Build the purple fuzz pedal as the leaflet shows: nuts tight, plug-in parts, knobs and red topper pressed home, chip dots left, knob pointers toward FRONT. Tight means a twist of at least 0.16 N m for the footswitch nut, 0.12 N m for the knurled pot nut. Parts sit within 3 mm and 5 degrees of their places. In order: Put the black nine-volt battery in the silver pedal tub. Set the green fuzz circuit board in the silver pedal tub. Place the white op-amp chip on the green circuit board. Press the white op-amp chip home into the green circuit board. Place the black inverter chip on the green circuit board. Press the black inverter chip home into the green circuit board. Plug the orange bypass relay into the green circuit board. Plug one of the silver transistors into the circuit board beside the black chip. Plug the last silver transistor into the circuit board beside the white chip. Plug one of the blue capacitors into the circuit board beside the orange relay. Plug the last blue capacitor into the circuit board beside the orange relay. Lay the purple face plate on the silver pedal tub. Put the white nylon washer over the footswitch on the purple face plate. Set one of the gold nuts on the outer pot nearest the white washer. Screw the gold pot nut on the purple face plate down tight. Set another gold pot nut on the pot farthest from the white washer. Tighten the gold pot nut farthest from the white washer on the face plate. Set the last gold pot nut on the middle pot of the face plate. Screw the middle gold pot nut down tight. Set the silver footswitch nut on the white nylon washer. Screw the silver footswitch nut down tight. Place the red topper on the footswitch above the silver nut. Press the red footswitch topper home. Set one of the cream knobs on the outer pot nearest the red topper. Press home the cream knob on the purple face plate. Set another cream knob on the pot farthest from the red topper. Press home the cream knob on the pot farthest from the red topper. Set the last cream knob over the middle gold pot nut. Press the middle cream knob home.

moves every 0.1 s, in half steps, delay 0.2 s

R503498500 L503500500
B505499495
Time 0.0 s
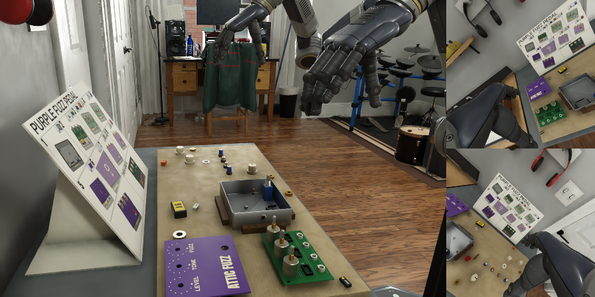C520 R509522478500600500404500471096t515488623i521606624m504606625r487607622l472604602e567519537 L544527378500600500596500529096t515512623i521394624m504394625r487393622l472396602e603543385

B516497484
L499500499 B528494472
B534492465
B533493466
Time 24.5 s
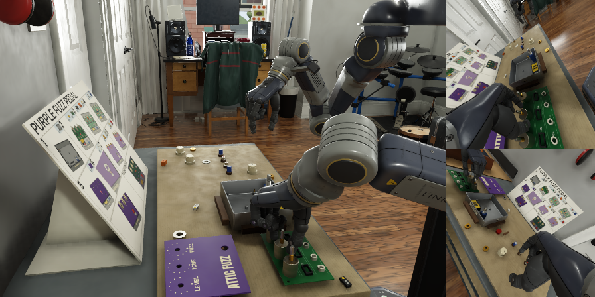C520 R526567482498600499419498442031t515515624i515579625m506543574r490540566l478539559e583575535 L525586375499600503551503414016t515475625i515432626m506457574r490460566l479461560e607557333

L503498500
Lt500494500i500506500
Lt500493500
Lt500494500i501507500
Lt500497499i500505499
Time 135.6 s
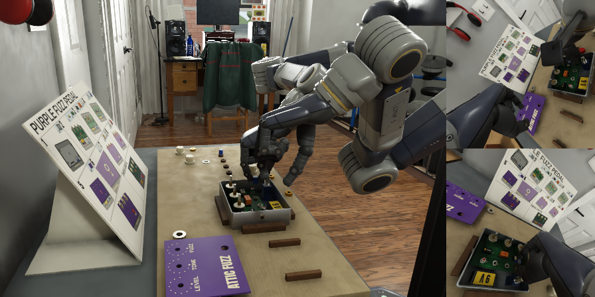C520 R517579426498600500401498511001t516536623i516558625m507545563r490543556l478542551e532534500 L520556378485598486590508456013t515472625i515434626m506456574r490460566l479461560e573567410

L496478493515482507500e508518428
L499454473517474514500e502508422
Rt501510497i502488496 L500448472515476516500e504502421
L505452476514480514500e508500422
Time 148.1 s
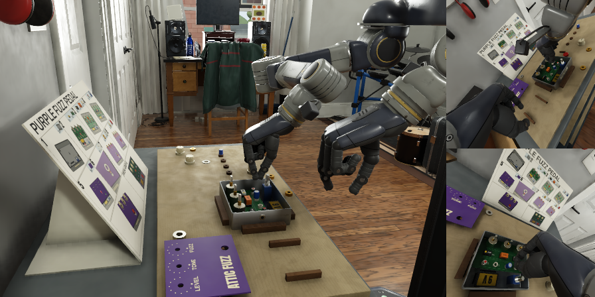C520 R518577425497600501401497516000t515542624i519551626m506545562r490543555l478542550e532533497 L546559374498600501597503475012t515472625i515434626m506456574r490460566l479461560e624550326

R484478563500458500500t500489500i498512501m500499507r501496506l501498505
R476488593499438499500t500489500i498518502m500498509r501498509l501498505e538486665
R475496606499426499500i498514500m500499507r500499507l500499503e568488688
R476498604500426500500i499508499l500500502e588482668
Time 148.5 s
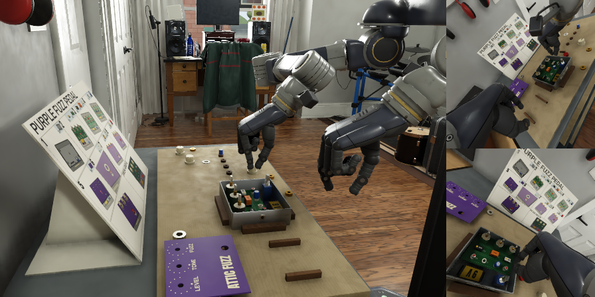C520 R516574434498600500400498492001t514534624i517556627m506544568r490540560l478540554e533531509 L546559374498600501597503475012t515472625i515434626m506456574r490460566l479461560e624550326

R476498599500430500500i500501498r500500502l500500502e596470638
R478498589500436500500t501500500i500500499e591470607
R479498582499442501500i499500499l500500502e578480574
R479498576499446501500t500501500e563494550
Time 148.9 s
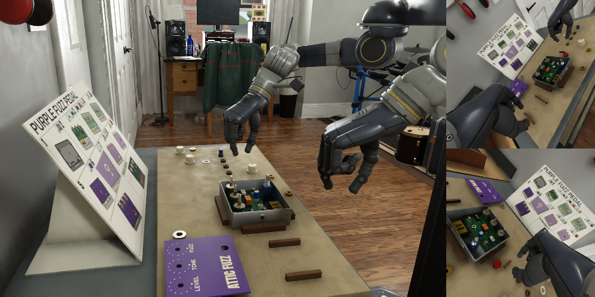C520 R510574456498600500419499442011t514528624i516565626m506544574r490540566l478540558e550526546 L546559374497600501597503475012t515472625i515434626m506456574r490460566l479461560e624550326

R479500576500446500500e546512530
R479500576500444500500l501499501
R481500578500442500500e520546503
R478504589500434500500e500558486
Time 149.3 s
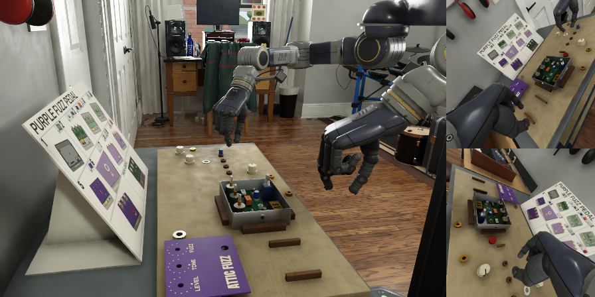C520 R505573473499600498448498414010t515529624i515565625m506544574r490540566l478540559e564524558 L546559374498600501597503475012t515472625i515434626m506456574r490460566l479461560e624550326

R476514599500424500500e479542476
R479528590500430500500
R485540571500446500500
R491542542503466500500
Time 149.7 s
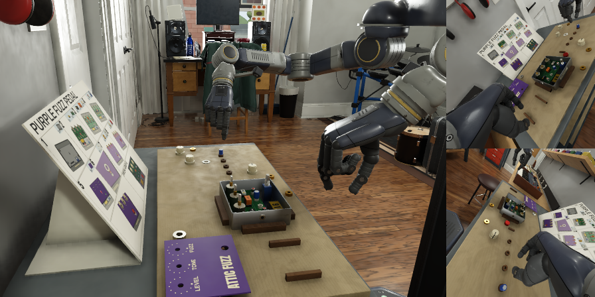C520 R499576493500600497496497400010t515529624i515565625m506544574r490540566l479539560e565535556 L546559374498600501597503475012t515472625i515434626m506456574r490460566l479461560e624550326

R497536520503484500500
R500522506
R501508501
hold
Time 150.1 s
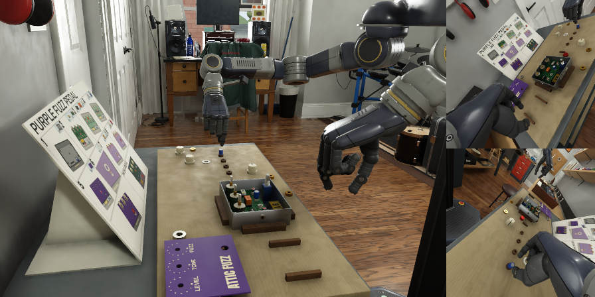C520 R497584501501600497518497402010t515529624i515565625m506544574r490540566l479539560e561537552 L546559374498600501597503475012t515472625i515434626m506456574r490460566l479461560e624550326

hold
hold
R503498500500498500500
R501498499
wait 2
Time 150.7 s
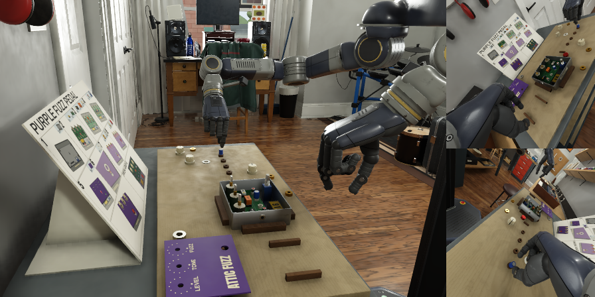C520 R497585501501600497518497402010t515529624i515565625m506544574r490540566l479539560e560537552 L546559374498600501597503475012t515472625i515434626m506456574r490460566l479461560e624550326

R503504500
R503510500
R503516500
R503520500e501502499
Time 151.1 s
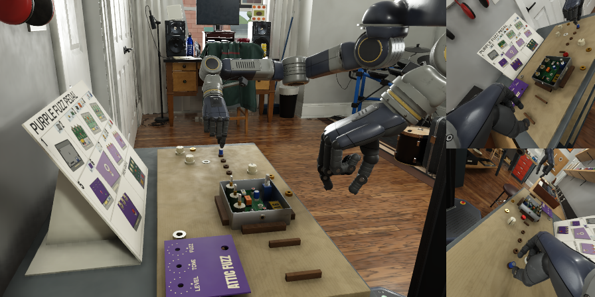C520 R497585501501600497518497402010t515529624i515565625m506544574r490540566l479539560e560537552 L546559374498600501597503475012t515472625i515434626m506456574r490460566l479461560e624550326

R501518499
R500512500
R503510500
R503506500
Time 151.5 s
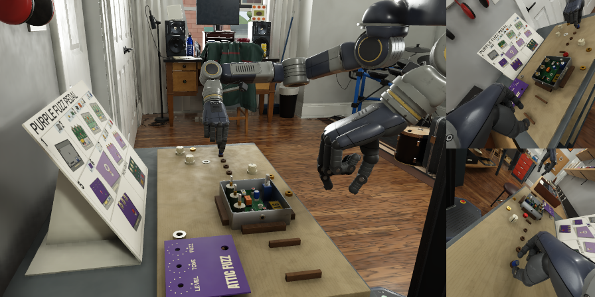C520 R497589501501600497518497402010t515529624i515565625m506544574r490540566l479539560e560538551 L546559374498600501597503475012t515472625i515434626m506456574r490460566l479461560e624550326

hold
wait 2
Rt500505500i500496500
hold
Ri500496500
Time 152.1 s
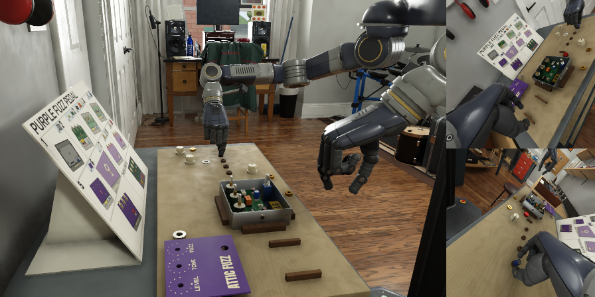C520 R497591501501600497518497402010t515529624i515565625m506544574r490540566l479539560e561539551 L546559374498600501597503475012t515472625i515434626m506456574r490460566l479461560e624550326

Rt500504500i500496500
Rt500504500i500496500
Rt500499500
Rt501504498i501495498r500500499l500500499
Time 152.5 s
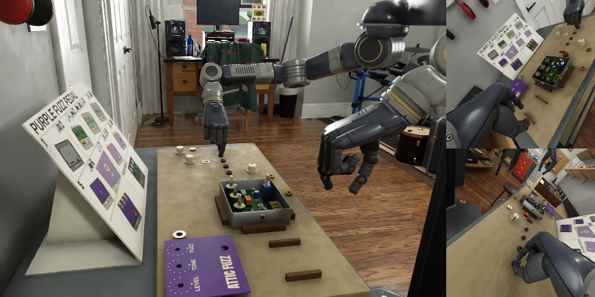C520 R497590501501600497518497402003t515534625i515560626m506544574r490540566l479539560e561539551 L546559374498600501597503475012t515472625i515434626m506456574r490460566l479461560e624550326

Rt501509497i502491497m500500497r500500497l500500498
Rt501514496i502489496l501500497
Rt501513496m500500497r500500497
Ri501488496m500500497r500500497l501501497
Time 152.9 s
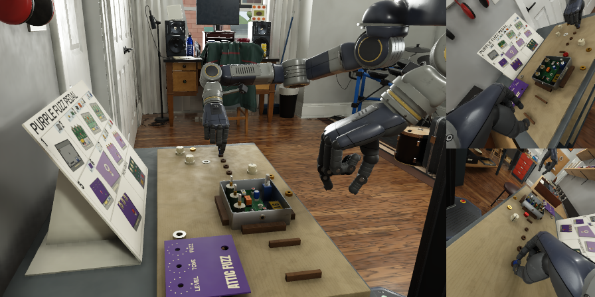C520 R497590501501600497518497402001t515535624i516558625m506544572r490540564l479539558e561539551 L546559374498600501597503475012t515472625i515434626m506456574r490460566l479461560e624550326

Rm500500497r500500497
Ri502488496m500500497r500500497l500500498
R503494500m500500497r500500497l500500498
R503488500
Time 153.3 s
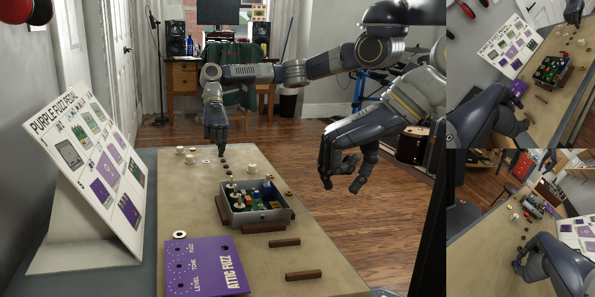C520 R497590501501600497518497402000t515536624i516558625m506544569r491540561l479540555e561539551 L546559374498600501597503475012t515472625i515434626m506456574r490460566l479461560e624550326

R500482500m500500497r499501498l500501498
R500482500
R501482499m500500497r500501498
R503482500m500501498r500501499l500501499
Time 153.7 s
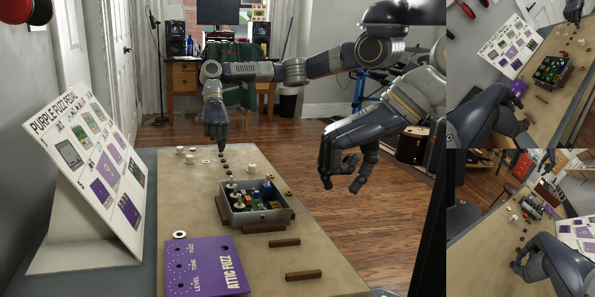C520 R497588501501600497518497402000t515536624i516558625m506544565r490540558l479540552e560538551 L546559374498600501597503475012t515472625i515434626m506456574r490460566l479461560e624550326

R503484500
R503488500
Rt502512496r500501499l500501499
hold
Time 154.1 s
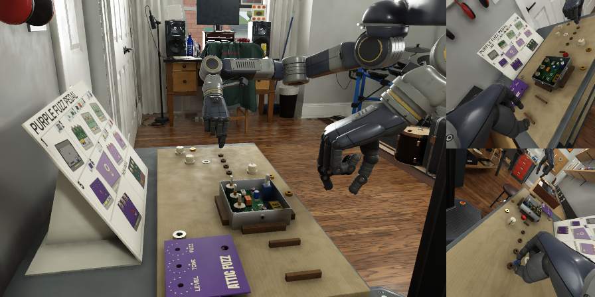C520 R497585501501600497518497402001t515536624i516558625m506545563r490541557l478541551e560537552 L546559374498600501597503475012t515472625i515434626m506456574r490460566l479461560e624550326

hold
R504476487500506500500
R509456472501514501500e504484510
R516456439501530501500e514488514
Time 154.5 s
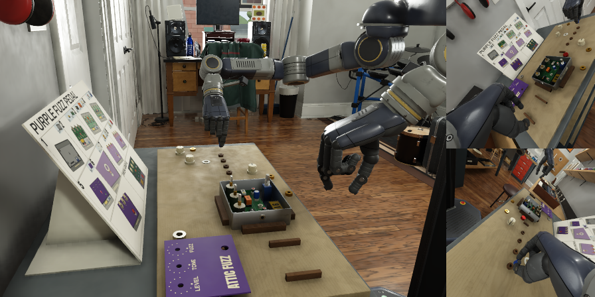C520 R497584501501600497518497402001t515536624i516558625m507545563r490542556l478542551e560537552 L546559374498600501597503475012t515472625i515434626m506456574r490460566l479461560e624550326

R527468407500544500500e518500513
R531482391500552500500e514504509
R530494387499554501500e500500500
R530498387497554500500e485490493
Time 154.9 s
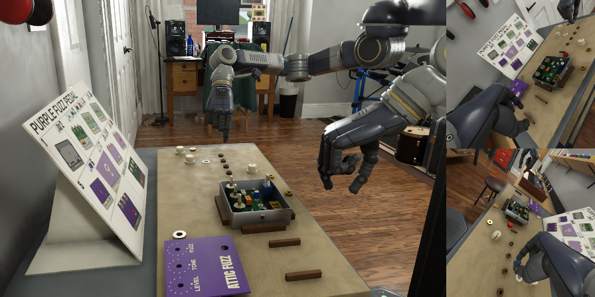C520 R501576485500600499492499400001t515536624i516558625m507545563r490542556l478542551e563535555 L546559374498600501597503475012t515472625i515434626m506456574r490460566l479461560e624550326

R531500386497554500500e466486480
R531500389499552501500e454510458
R530498390499552501500e441518440
R530498390500554500500
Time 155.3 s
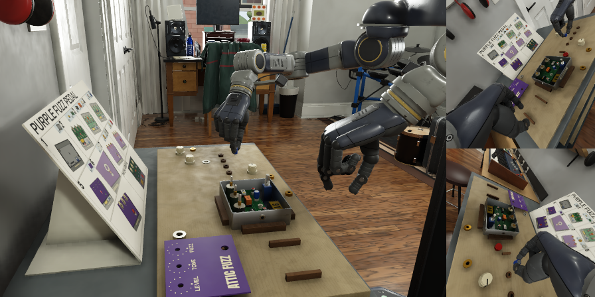C520 R508576461499600498454498411001t515536624i516558625m506545563r490542556l478542551e560533553 L546559374498600501597503475012t515472625i515434626m506456574r490460566l479461560e624550326

R530500390500554500500
R528502389499556501500
R528506391499554501500e434510358
R524520407499546501500e455510368
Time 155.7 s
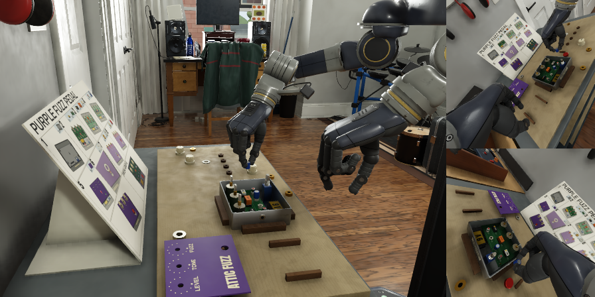C520 R515576436498600499423498436001t515536624i516558625m506545563r490542556l478542551e544536535 L546559374498600501597503475012t515472625i515434626m506456574r490460566l479461560e624550326

R519534428499536501500e477516394
R515538458499522501500e494518436
R509532483499510501500
R503518497
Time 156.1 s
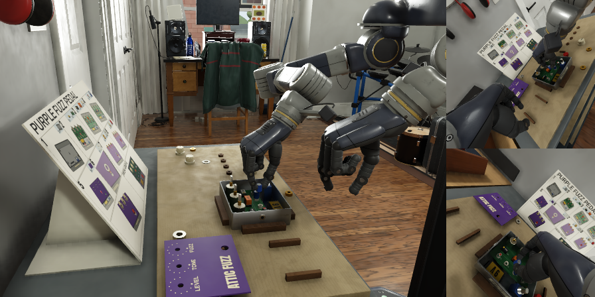C520 R519581417498600499407498463001t515536624i516558625m506545563r490542556l478542551e535539508 L546559374498600501597503475012t515472625i515434626m506456574r490460566l479461560e624550326

R501506501
R501500501500500500500
hold
hold
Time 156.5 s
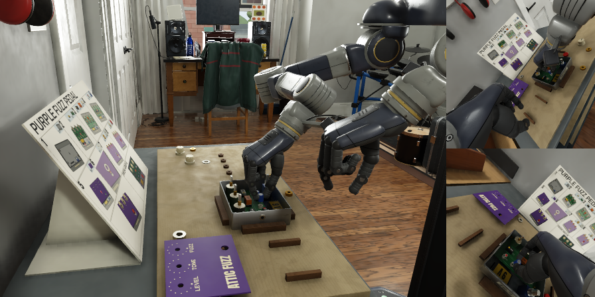C520 R520585416497600499406497465001t515536624i516558625m506545563r490542556l478542551e535541504 L546559374498600501597503475012t515472625i515434626m506456574r490460566l479461560e624550326

hold
R500498503
R501498504
hold
hold
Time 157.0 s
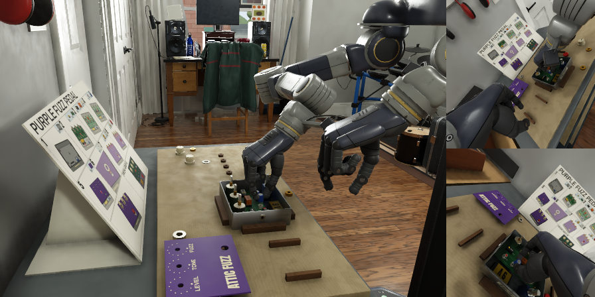C520 R520585416497600499406497465001t515536624i516558625m506545563r490542556l478542551e535541504 L546559374498600501597503475012t515472625i515434626m506456574r490460566l479461560e624550326

hold
R501502501
R501504499499500499500
R501504499
R503502500
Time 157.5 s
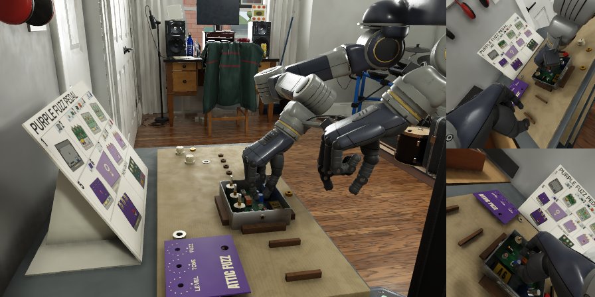C520 R520585416497600499406497465001t515536624i516558625m506545563r490542556l478542551e535541504 L546559374498600501597503475012t515472625i515434626m506456574r490460566l479461560e624550326

R503502503
R503504503
R501504501
R501504501
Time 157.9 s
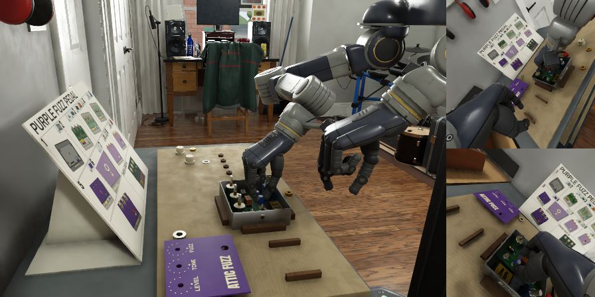C520 R520586416498600499406497465001t515536624i516558625m507545563r490542556l478542551e535542504 L546559374498600501597503475012t515472625i515434626m506456574r490460566l479461560e624550326

hold
hold
R503504503t502514495i503486494r499501500
Rt502516494i503483493
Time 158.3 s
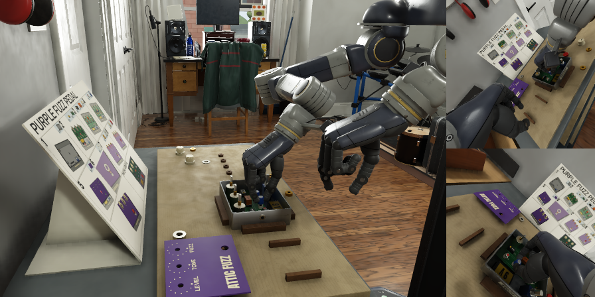C520 R520586416498600499406497465001t515536624i516558625m506545563r490542556l478542551e535542504 L546559374498600501597503475012t515472625i515434626m506456574r490460566l479461560e624550326

R501506504t502517494
R501510504
R503512503
R501512501
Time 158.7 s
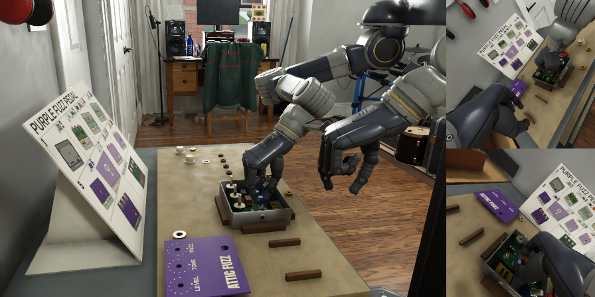C520 R520587416498600499406497465000t515536624i516558625m506545563r490543556l478542551e535542504 L546559374498600501597503475012t515472625i515434626m506456574r490460566l479461560e624550326

R501512501
R501514504
R501512504
R501514504
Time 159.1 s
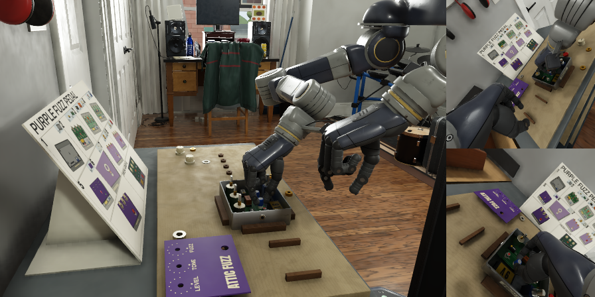C520 R520588416497600498406497465000t515536624i516558625m506545563r490543556l478542551e536543504 L546559374497600501597503475012t515472625i515434626m506456574r490460566l479461560e624550326

hold
R501512504
R501510504
R501506504
R501504504
R500502503
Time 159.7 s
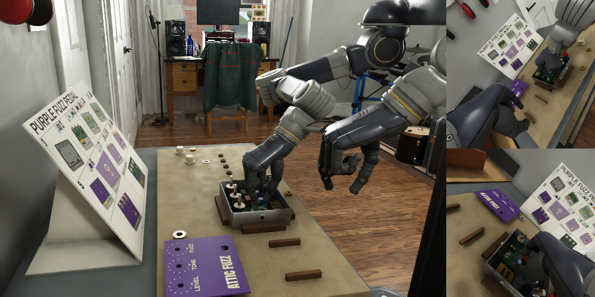C520 R520588416497600498406497465000t515536624i516558625m506545563r490543556l478542551e536543505 L546559374497600501597503475012t515472625i515434626m506456574r490460566l479461560e624550326

hold
R503502503
hold
hold
Rt501513496i502487496
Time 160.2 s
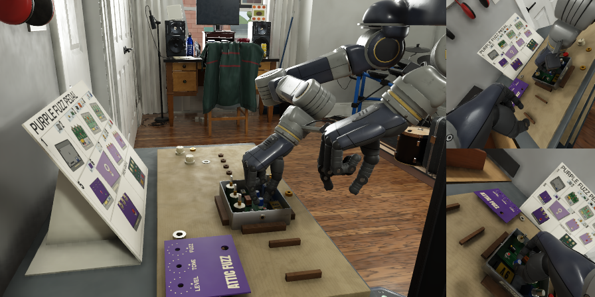C520 R520588416498600499406497465000t515536624i516558625m506545563r490543556l478542551e536543504 L546559374498600501597503475012t515472625i515434626m506456574r490460566l479461560e624550326

Rt501504499i501496499
Rt500499500i500501500
Rt500498500i500502500
Rt500498500
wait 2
R500498503
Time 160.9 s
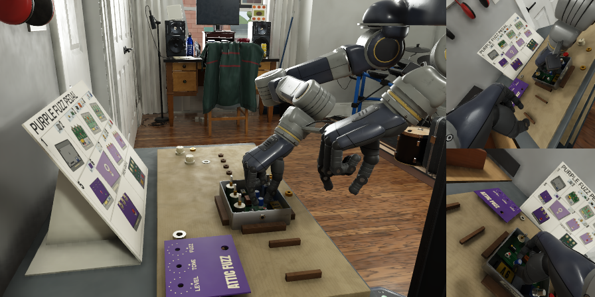C520 R520588416498600499406498465005t515533624i516560625m506545563r490543556l478542551e536543504 L546559374498600501597503475012t515472625i515434626m506456574r490460566l479461560e624550326

R500496503
R501490501
R501482501
R501478501e493484499
R501478501
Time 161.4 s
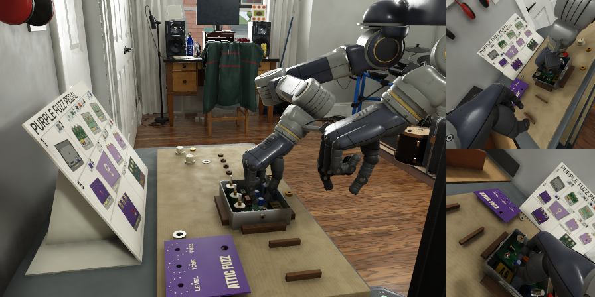C520 R520587416498600499406498465005t515533624i516560625m506545563r490543556l478542551e536543505 L546559374498600501597503475012t515472625i515434626m506456574r490460566l479461560e624550326

R501486501t500499500i500501500m500498503r500498504l500498504
R501494501m500499504r500499504l500499503
Ri499501500m500499508r500498507l501498505
Rt500499500i499501500l500500503
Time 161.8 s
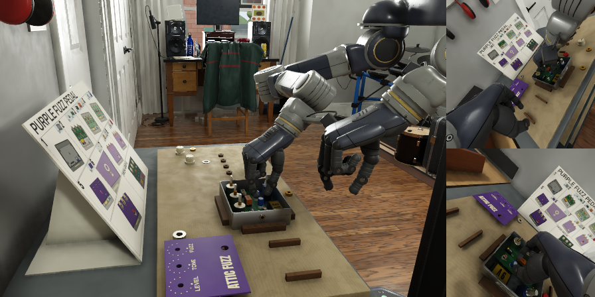C520 R520583416498600499406498465005t515533624i516561625m507544565r490541558l478541553e535540504 L546559374498600501597503475012t515472625i515434626m506456574r490460566l479461560e624550326

Rt500504500i500496500m500500507r500499505l501499505
R503502503
R503504503t500504500i501495500
Rt500504500i501495500
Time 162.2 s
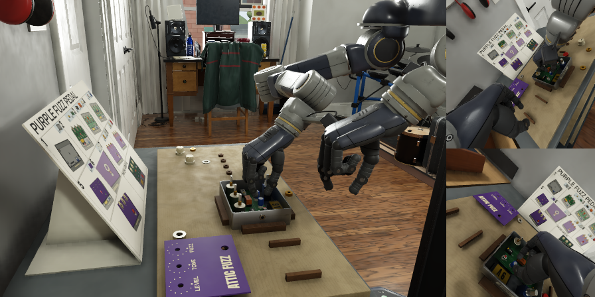C520 R520583416498600499406498465003t515534624i516560626m507543573r490540565l478540558e535540504 L546559374498600501597503475012t515472625i515434626m506456574r490460566l479461560e624550326

R500500503501500501500i501495500
R501500501t500504500i501495500
R501502501t500504500
R501504501t500504500i500497499
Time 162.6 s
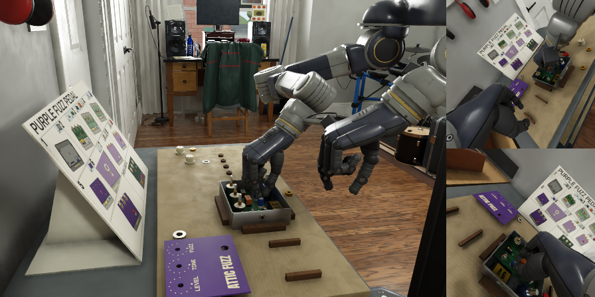C520 R520584416497600499406497465000t515539624i517554626m507543575r490540566l479539559e535541504 L546559374498600501597503475012t515472625i515434626m506456574r490460566l479461560e624550326

R501506501t500503499i500494498m500500499
R503506503t500504498i500493498m500500497r500500498l500500499
R503510503t501509496i502489496r500500497l500500497
R501512501t502514495i503484494m500500497
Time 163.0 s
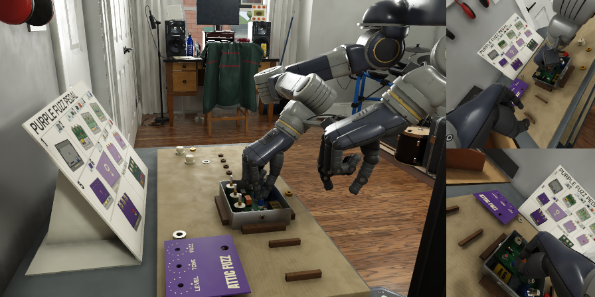C520 R520585416497600499406497465000t515540624i516552626m507543574r490540566l479539559e535541504 L546559374498600501597503475012t515472625i515434626m506456574r490460566l479461560e624550326

R503514503m500500497r500500497l501501497
R503516503t502516495i502485494m500500497r500500497
R503514503m500500497l501501498
R501510504m500500497r500501497l500500498
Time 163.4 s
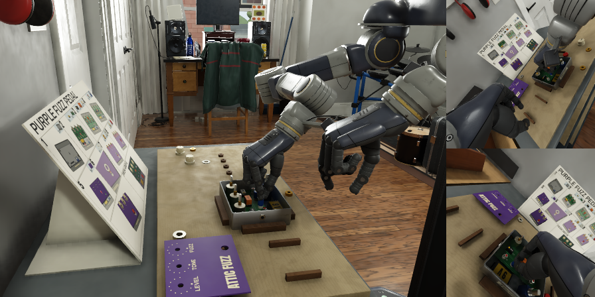C520 R520585416497600499406496465000t515541624i519550625m507544570r490540562l479540556e535542504 L547559374497600501597503475012t515472625i515434626m506456574r490460566l479461560e624550326

R501506504m500500497l500500498
R501498504m500500497r500501497l500500498
R501490504m500500497l500501498
R503482503t501505499i500497499m500501499r500501499l500501499
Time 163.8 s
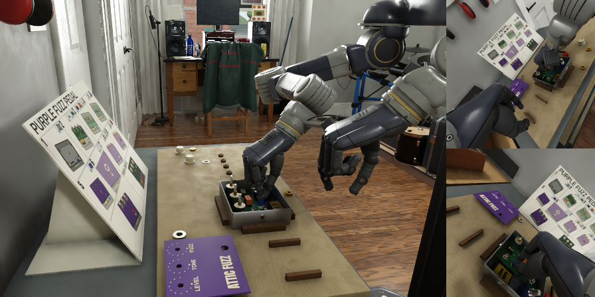C520 R520585416497600499406497465000t514541624i517550625m507544566r490541559l479540553e535542504 L546559374498600501597503475012t515472625i515434626m506456574r490460566l479461560e624550326

R503472503t501505499i500498499m500500503r500501502l501500502
R501466501t501505499i500498500m500500506r500500505l501499504e493480499
R501466501t501504499i500499500m500500506r500499505l501498505e492478500
R501478501t502513496i502490496r500499504
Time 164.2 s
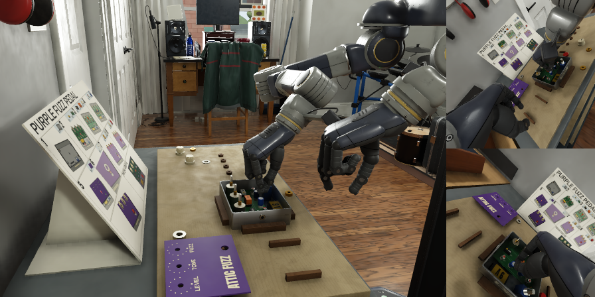C520 R520581417497600499406497465000t514540625i517550625m507544566r490542559l479541553e535540504 L546559374498600501597503475012t515472625i515434626m506456574r490460566l479461560e624550326

Rt502517494i503484494m500500498r500500499l500500499
Rr500500497
Rt502507498i500493498m500500497
Rt501501499i498499499m500500497r500501498l500501498
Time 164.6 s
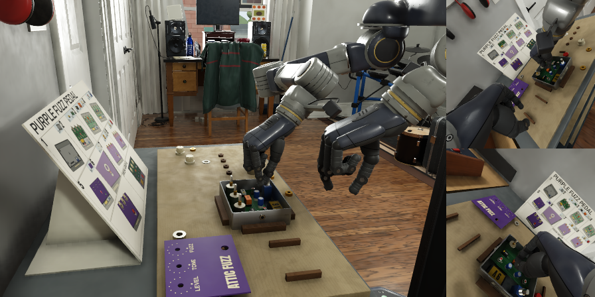C520 R520577416497600499406497465000t514542624i519551626m507544569r490541562l479540556e533537503 L546559374498600501597503475012t515472625i515434626m506456574r490460566l479461560e624550326

Rt501500499i498500500m500500501r500501501l500500501
Ri499501500m500500504r500500503l501499503
Rt501504499i500499500m500500505r500499504l501499504
R501498501t501506498i501497499r500500502l500500502 L500500500500498500500t500503500i500497500
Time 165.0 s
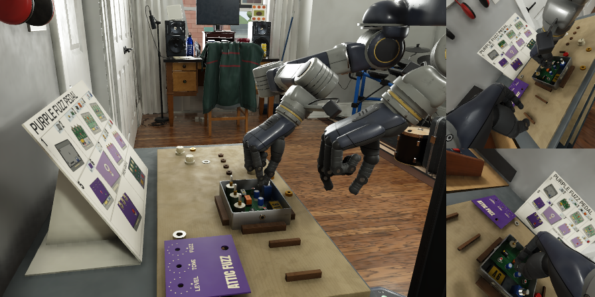C520 R520577416497600499406497465000t514539625i517551626m507544567r490541561l478540555e533537503 L546559374498600501597503475012t515472625i515434626m506456574r490460566l479461560e624550326

R493492493497500500500t501500499i500503500r500500501 L483500491501494499500t500510500i500489500
R483484486496502499500t500487500i498515501m500500502r500500502l500500501 L461498480504490499500
R472484480494506497500t501477500i498524500m500500503 L437498467507484499500
R465486473493506499500t500479500i498522500l500500501 L418498457510480499500e458486497
